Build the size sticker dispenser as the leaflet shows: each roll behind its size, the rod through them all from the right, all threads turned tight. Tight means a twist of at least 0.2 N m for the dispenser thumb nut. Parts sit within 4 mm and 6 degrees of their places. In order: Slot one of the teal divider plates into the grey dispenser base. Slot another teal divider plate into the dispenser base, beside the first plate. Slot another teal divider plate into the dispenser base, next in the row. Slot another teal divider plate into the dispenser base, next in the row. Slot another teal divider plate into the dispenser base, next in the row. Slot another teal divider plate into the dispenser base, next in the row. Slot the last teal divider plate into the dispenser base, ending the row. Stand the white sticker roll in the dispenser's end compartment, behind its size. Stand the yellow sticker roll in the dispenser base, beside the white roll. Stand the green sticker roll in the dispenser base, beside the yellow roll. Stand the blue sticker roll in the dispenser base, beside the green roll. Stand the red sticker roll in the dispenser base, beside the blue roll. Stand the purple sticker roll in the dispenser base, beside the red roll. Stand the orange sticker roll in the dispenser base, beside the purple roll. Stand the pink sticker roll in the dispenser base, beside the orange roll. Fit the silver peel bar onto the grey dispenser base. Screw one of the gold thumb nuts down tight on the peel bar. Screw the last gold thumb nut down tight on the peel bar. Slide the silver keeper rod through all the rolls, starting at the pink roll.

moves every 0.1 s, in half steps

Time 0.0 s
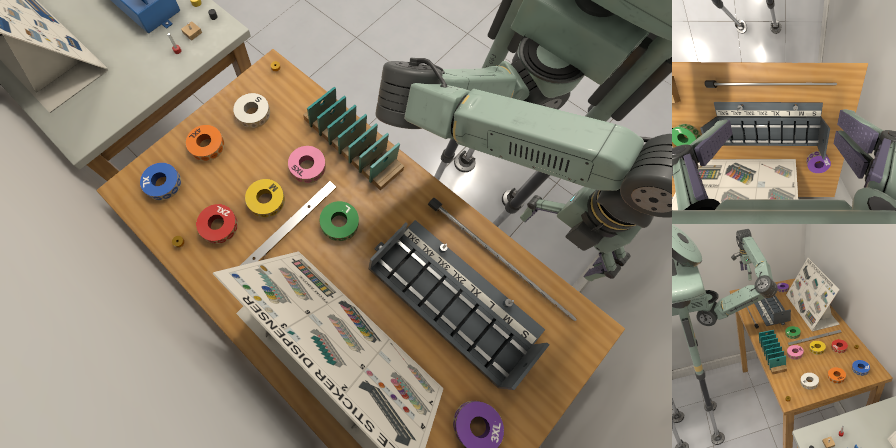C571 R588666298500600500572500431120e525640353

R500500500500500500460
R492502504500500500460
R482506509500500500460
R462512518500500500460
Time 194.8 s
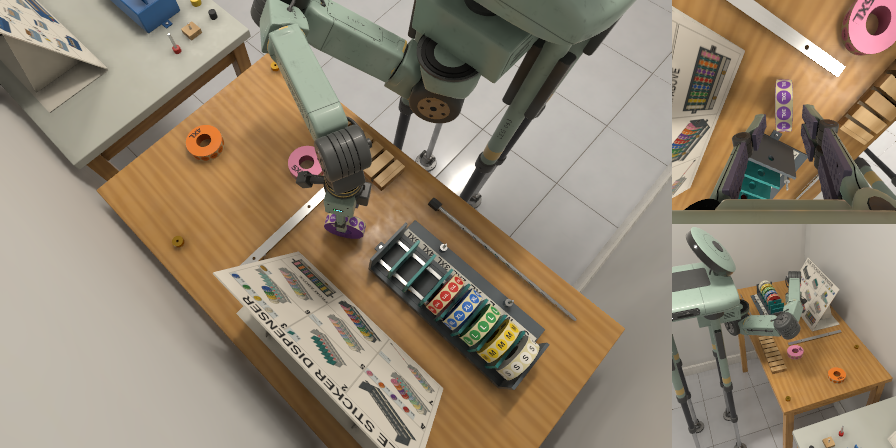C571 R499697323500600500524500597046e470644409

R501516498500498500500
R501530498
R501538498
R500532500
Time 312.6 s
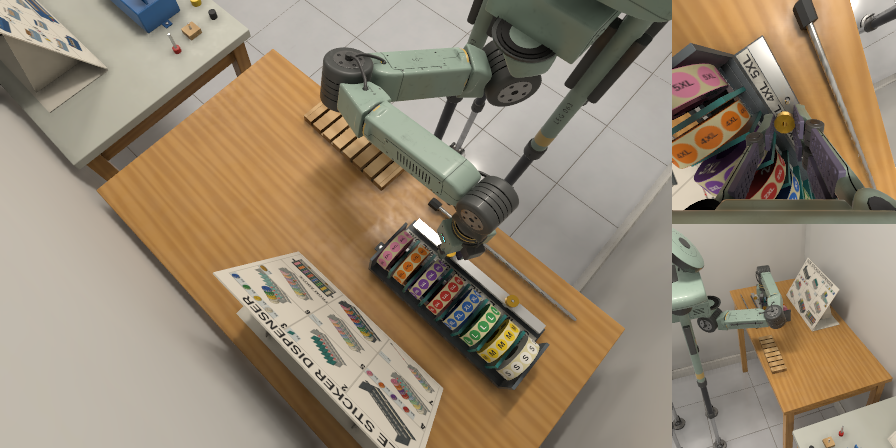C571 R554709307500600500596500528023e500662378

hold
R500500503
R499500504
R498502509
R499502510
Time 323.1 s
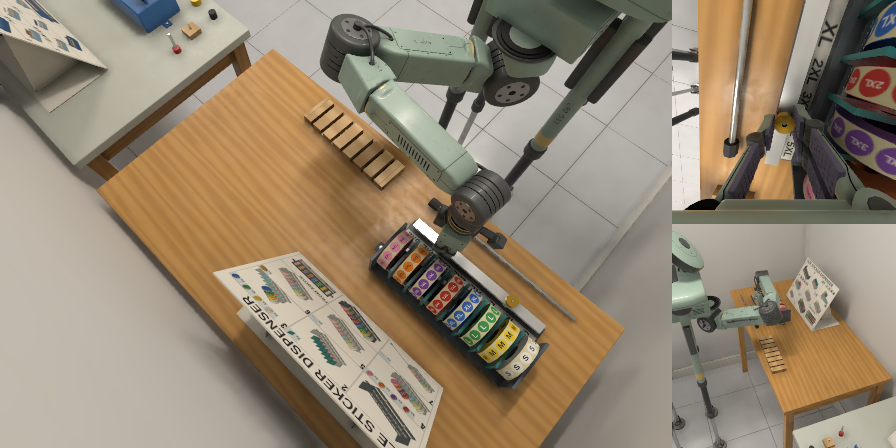C571 R554714313500600500442500419023e501652387

R497500497500608500500e501500498
R497500497502608501500e500500497
R497500497502608501500e503490500
R497500497500608500500e500500500
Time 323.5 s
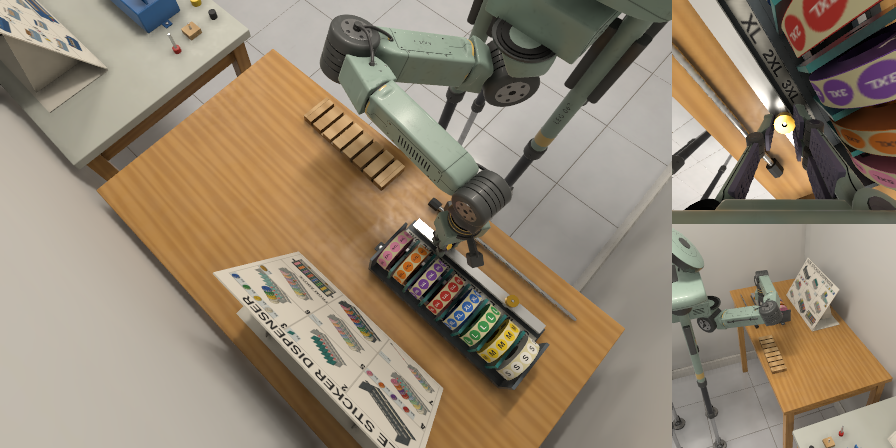C571 R554714312500600500401500487023e502651387

R496500499500606500500e500502500
R496500499500610500500e498506499
R496500499500608500500e502494504
R496500499502608501500e498502499
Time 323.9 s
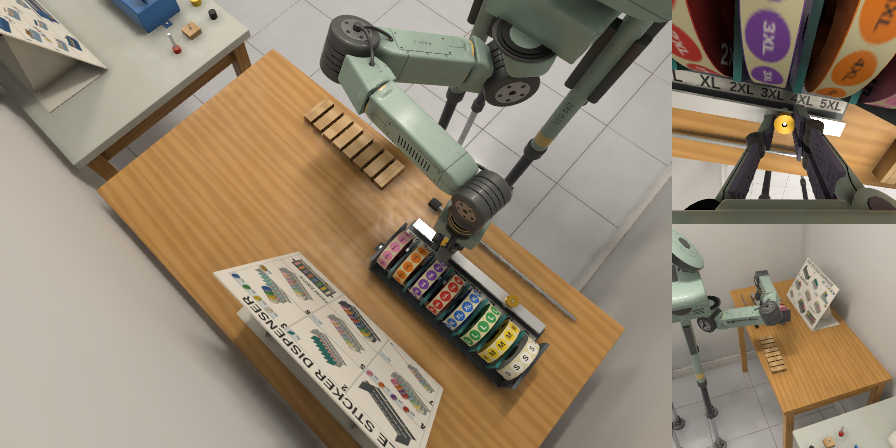C571 R554714312500600500422500563023e501651387

R496500499502606501500e500500500
R496500499500608500500e498508499
R496500499500608500500e500500500
R497500500502608501500
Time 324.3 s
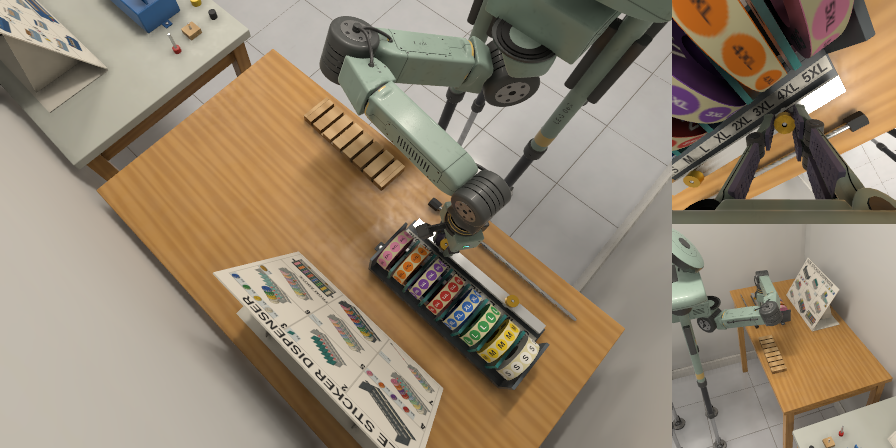C571 R554714312500600500481500598023e501652386

R497500500502604501500e512466507
R497500500500586500500e502496504
R497500500500562500500e497510497
R497500500502534501500
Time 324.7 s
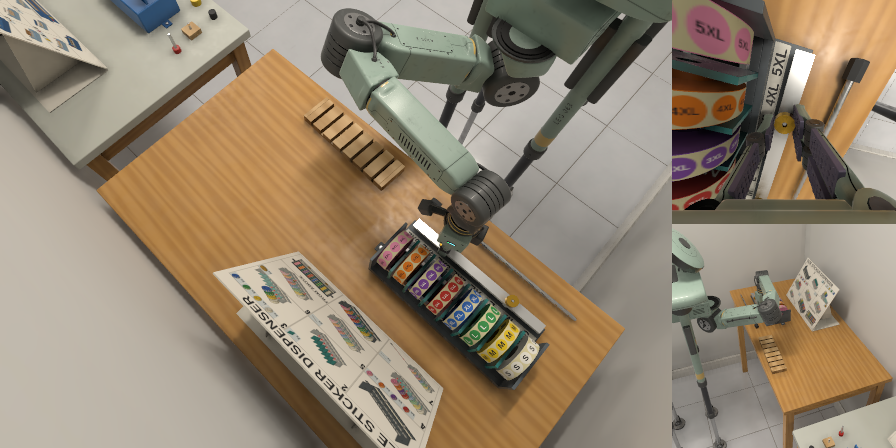C571 R554714312500600499552500585023e502649387

hold
hold
R497500500500478500510
R497500500500452500500
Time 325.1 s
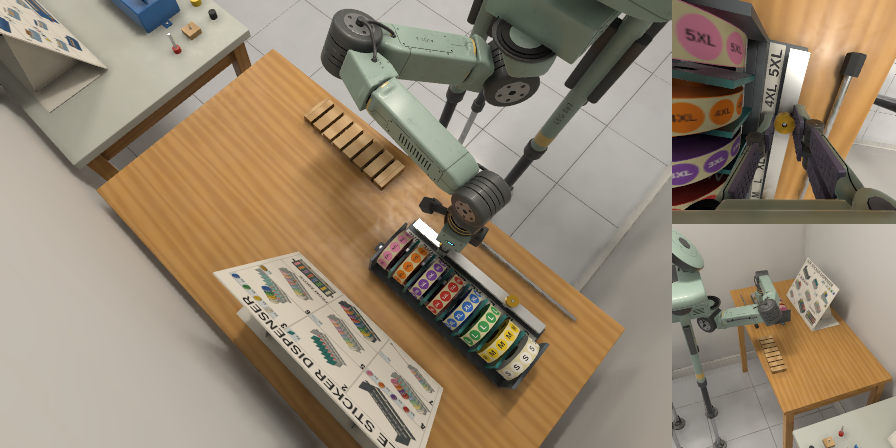C571 R553714312500600499551500586024e502650387

R497500500500424500500e490534494
R500500500502404501500
R501500498502396501500
R503500500500392500500e489544488
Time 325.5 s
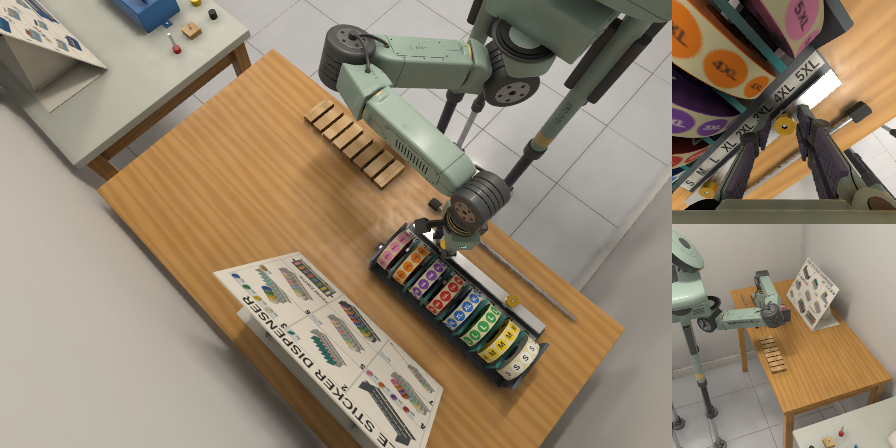C571 R553714312500600500487500599033e500657385

R500500500500392500500
R500500500500392500500
R500500500500392500500
R500502500500392500500
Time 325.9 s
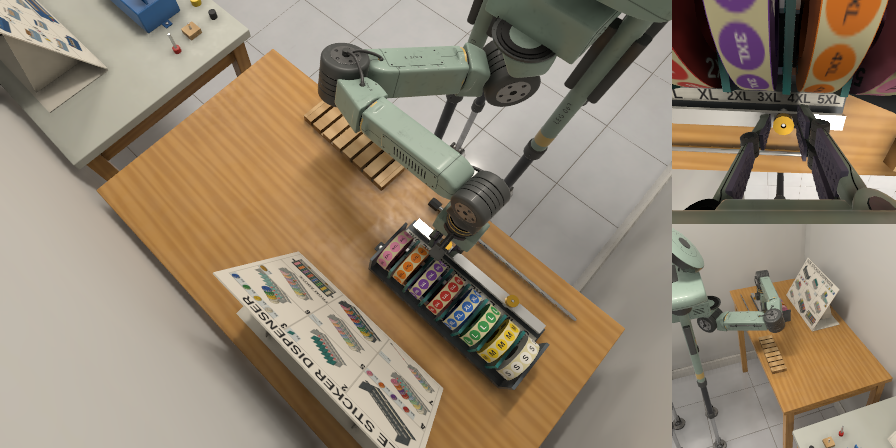C571 R553714312500600500419500559033e498665383

R500500500500392500500e500500500
R500500500500396500500
R500500500500394500500e497508500
R500500500500392500500e499494504
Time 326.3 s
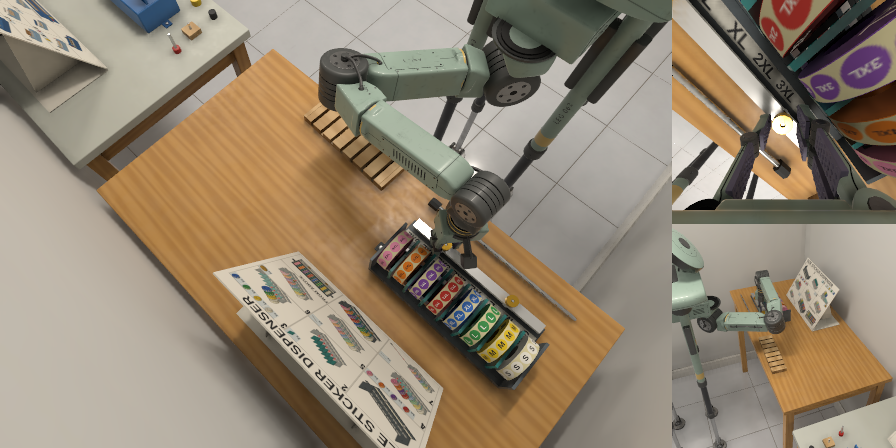C571 R553714312500600500402500480033e498667382

R500500500500394500500
R502500501500394500500e500500500
R500500500500394500500e500494503
R500500500500394500500
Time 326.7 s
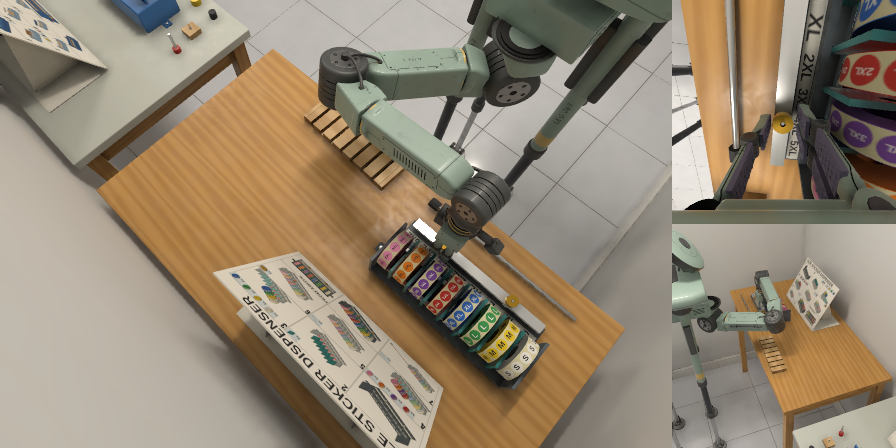C571 R553714312500600500439500421033e498666383

R500500500500396500500e500494503
R500500500500394500500e500492503
R500500500500394500500
R500500500500394500500e501500498
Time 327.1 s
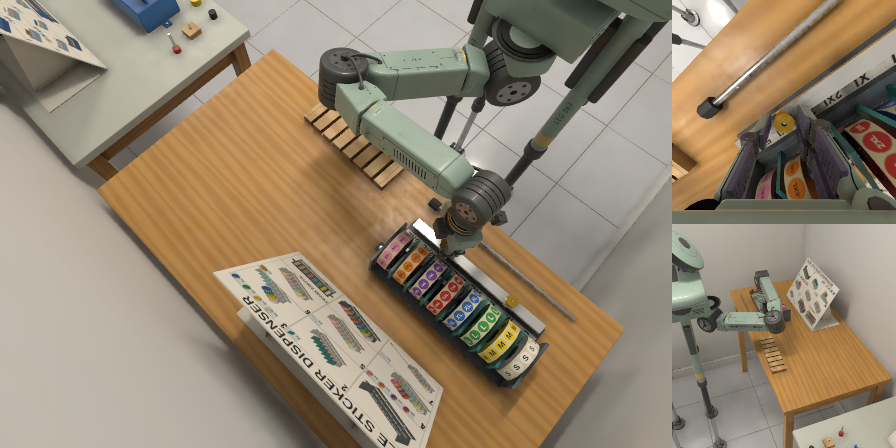C571 R553714312500600500525500403033e498668382

R498500499500394500500e500494503
R500500500500394500500e499502502
R500500500500396500500e502492501
R500500500500394500500
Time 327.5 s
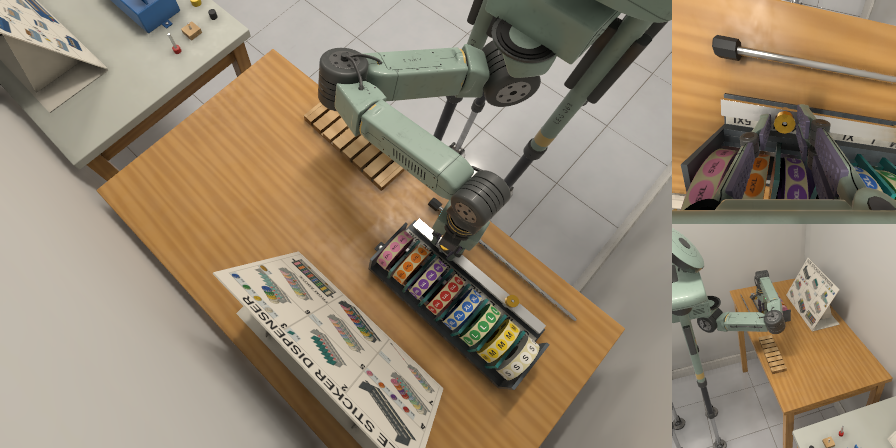C571 R553714312500600500588500452033e498667383

R500500500500396500500
R500502500500396500500
R500500500500416500500
R500500500500444500467
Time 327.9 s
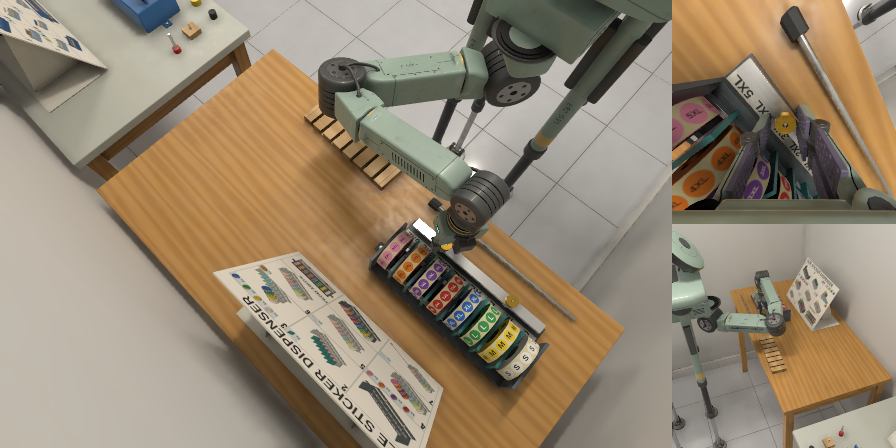C571 R553714312500600500597500523033e498673381

R500500500500490500500e502492501
R500500500500536500500e504458511
R500500500500574500500e507438516
R498498499500598500500
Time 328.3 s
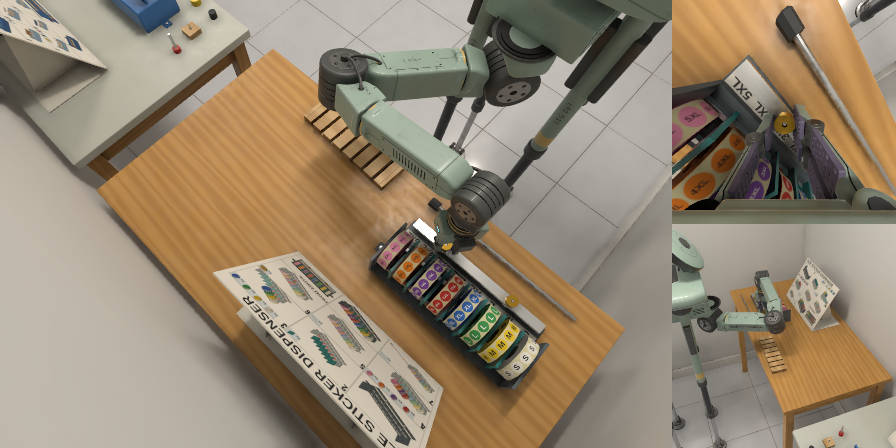C571 R553714312500600500600500504023e498666383

R498498499500606500500
R498498499500608500500
R498498499500606500500e507474504
R498498499500608500500
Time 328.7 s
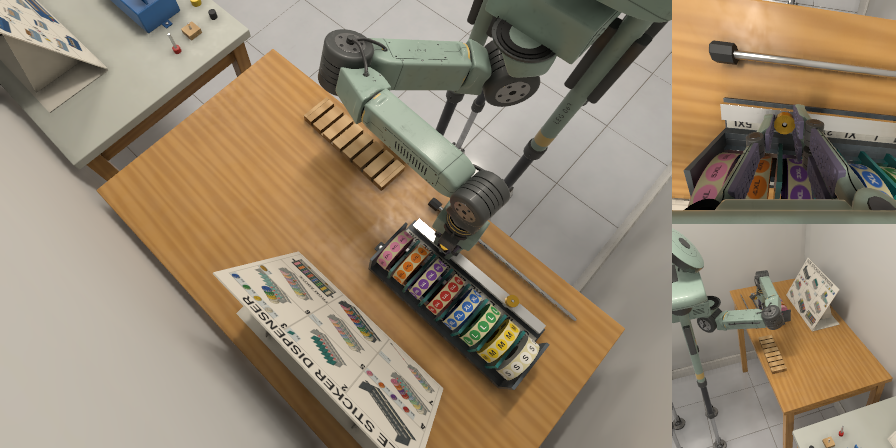C571 R553714312500600500579500439023e499658385

R498498499500610500500
R498498499502610501500
R500500497502606501500e509468505
R500498497502610501500e501496498
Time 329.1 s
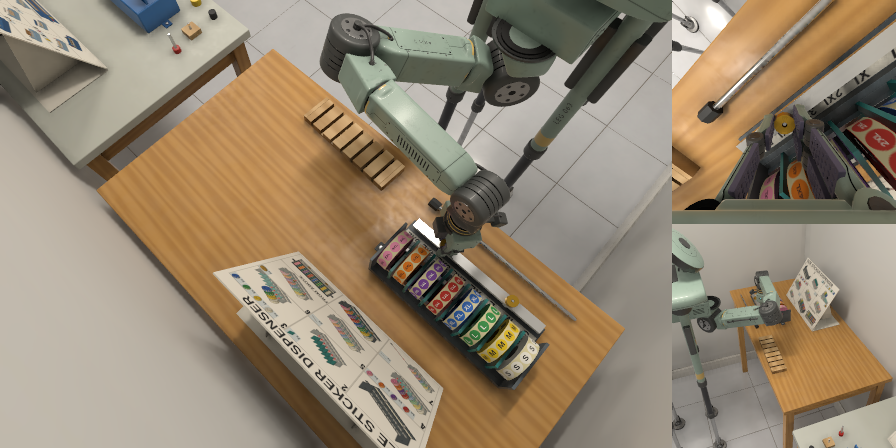C571 R553715313500600500500500400023e501651387

R497498497502610501500e498506496
R497498497500608500500e498508496
R497498497500610500500e500502497
R497500497500608500500e503494500
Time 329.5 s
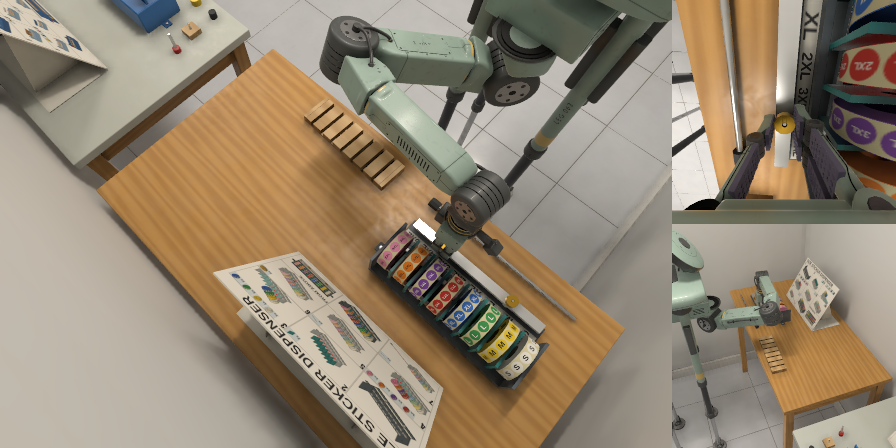C571 R554715313500600500427500432023e501652387

R497500497500606500500e501500498
R497500497502608501500e503492500
R497500497502608501500e500502497
R497500497500608500500e500500500
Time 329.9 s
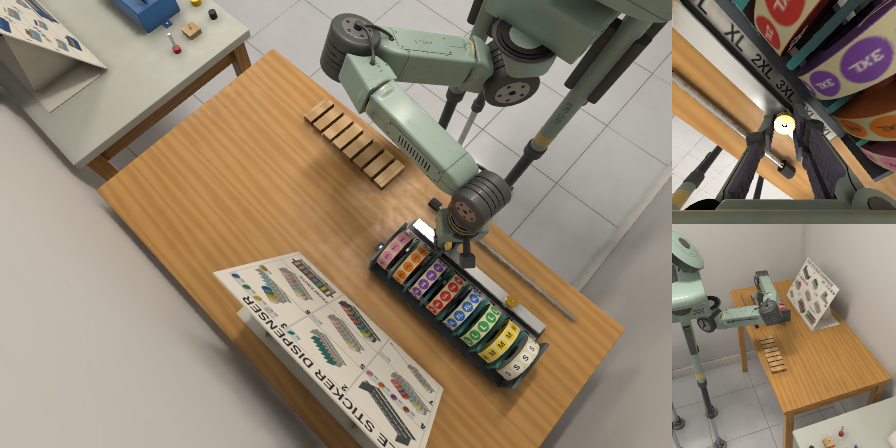C571 R554715312500600500400500506023e501652386

R496500499500608500500e498506499
R496500499500606500500e500500500
R496500499500608500500e500502500
R496500499500608500500e502498501
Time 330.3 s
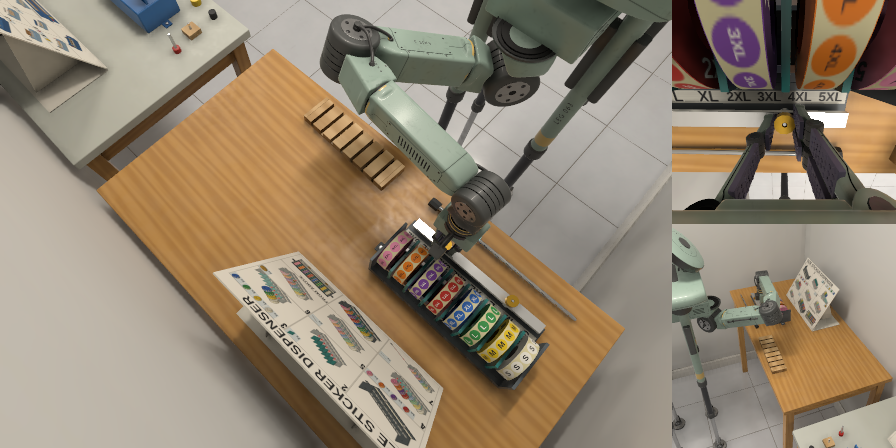C571 R554715312500600500435500576023e501652386

R496500499500610500500e503492503
R496500499502608501500e498502499
R496500499502606501500
R497500500500604500500e510472506
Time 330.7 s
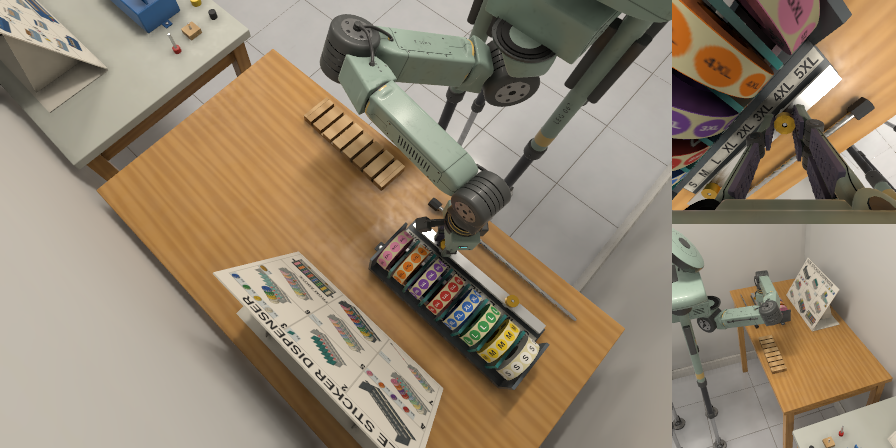C571 R554715312500600500511500599023e502650387

R497500500502588501500
R497500500502562501500
R497500500500532500500
R497500500500512500500
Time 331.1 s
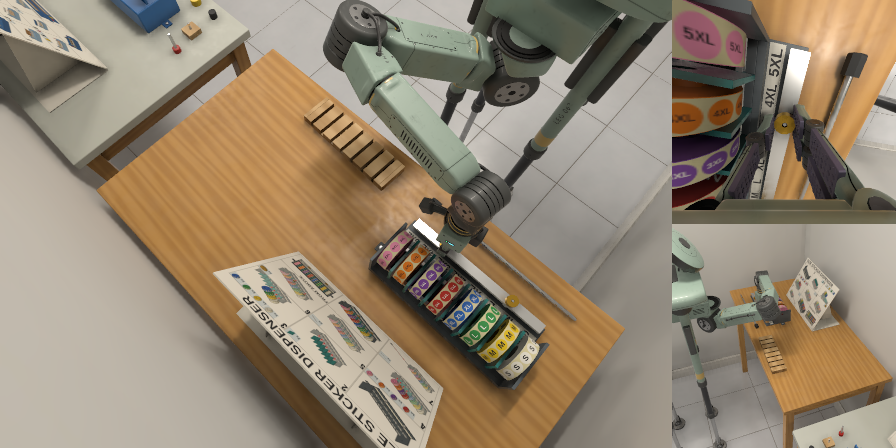C571 R554715312500600500556500583023e504645388

hold
hold
R497500500500478500510
R497500500500452500500
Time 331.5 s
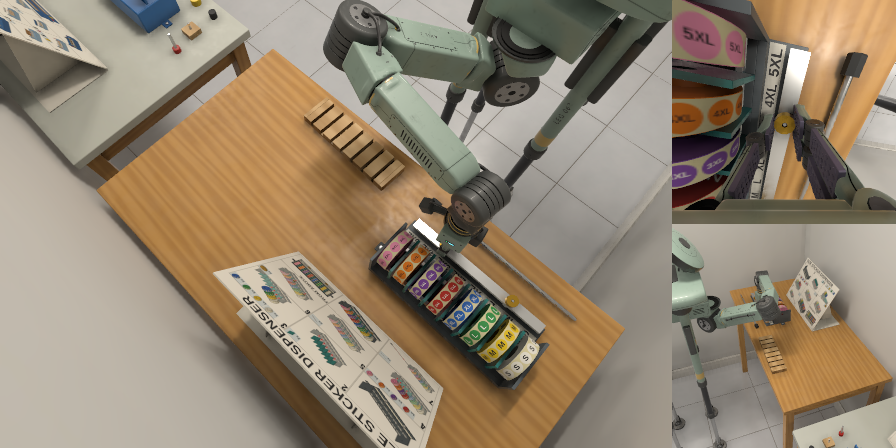C571 R554715312500600500555500584023e504646388

R497500500500424500500e487536494
R500500500500404500500
R501500498500394500500
R500500500500392500500
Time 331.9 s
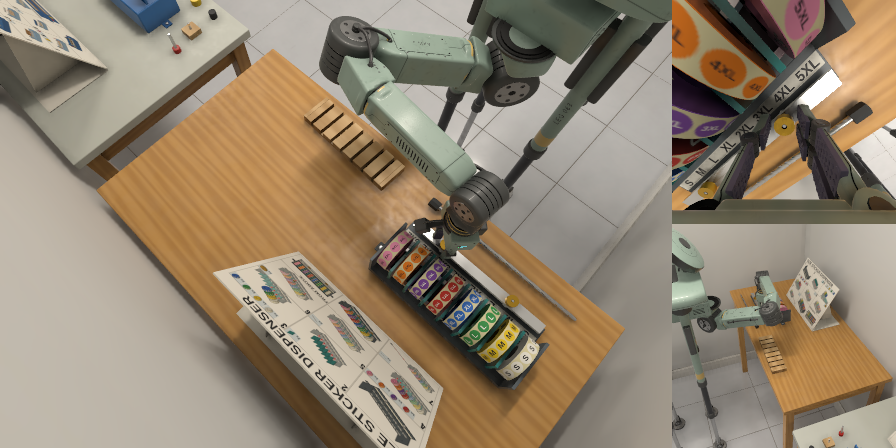C571 R553715312500600500487500599033e501654386

R500500500499392502500e489544488
R502500501499396502500
R502500501500396500500
R500500500500396500500
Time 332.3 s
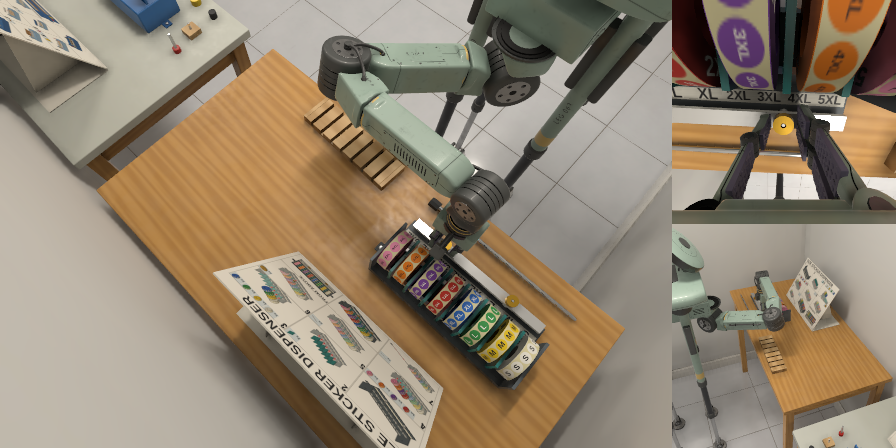C571 R553714312500600499419501558033e499663384

R498500499502394501500
R500500500502394501500
R501500498500394500500e500504497
R500502500500394500500
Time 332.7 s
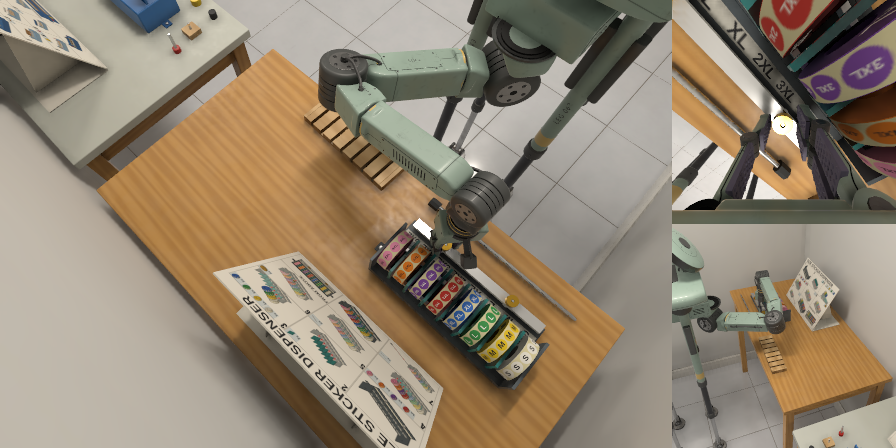C571 R553715312500600500402500480033e498667383

R500500500500396500500e500494503
R500500500500394500500e500488506
R500500500500394500500
R502500501500392500500e498506499
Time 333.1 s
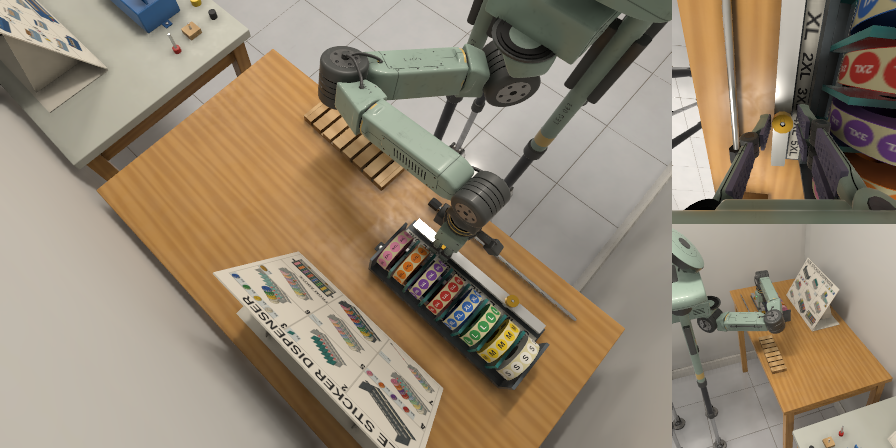C571 R553715312500600500445500416033e498667383

R500500500500392500500e499494504
R500500500500394500500
R500500500500396500500e500496503
R498500499500392500500e500494503
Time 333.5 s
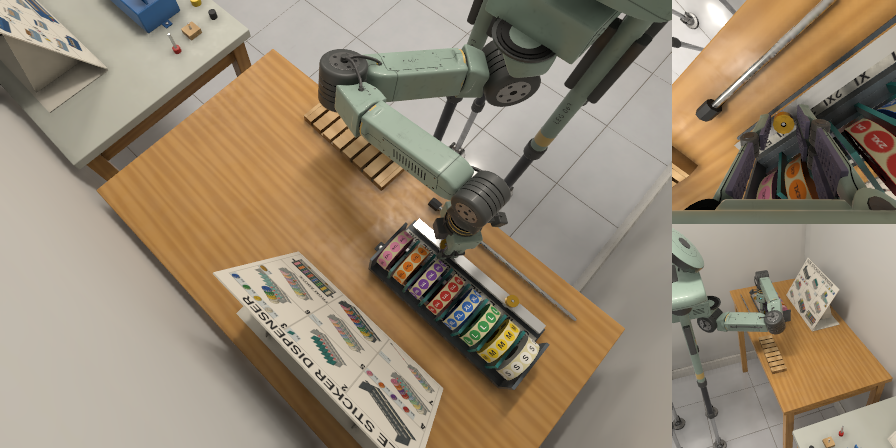C571 R553715312500600500513500401033e498667383

R500500500500392500500
R500500500500392500500e500500500
R500500500500392500500e500492503
R500500500500396500500e500500500
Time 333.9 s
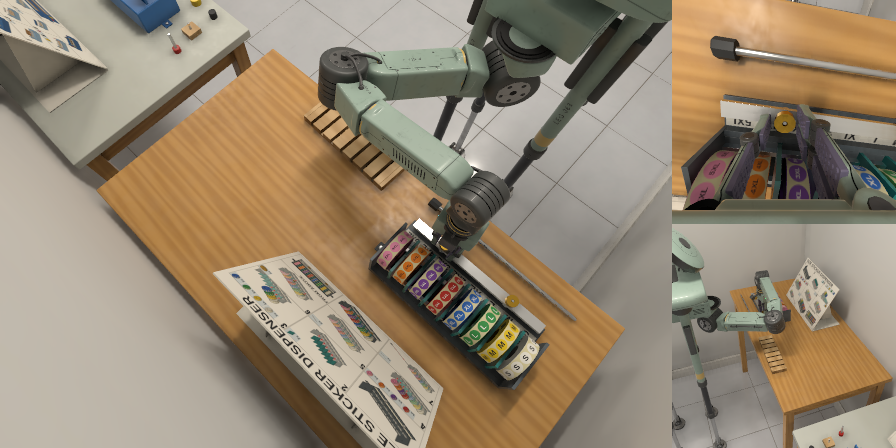C571 R553715312500600500587500450033e498667383

R500500500500394500500e502494501
R500500500500398500500
R500498500500416500500
R500500500500444500467
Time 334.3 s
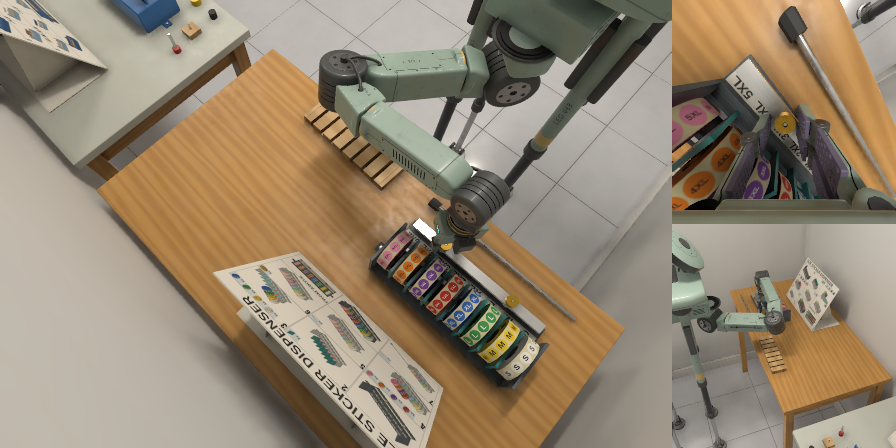C571 R553714312500600500599500515033e498669382

R500502500500490500500
R500500500500536500500e502482504
R500500500500574500500
R498500499500596500500
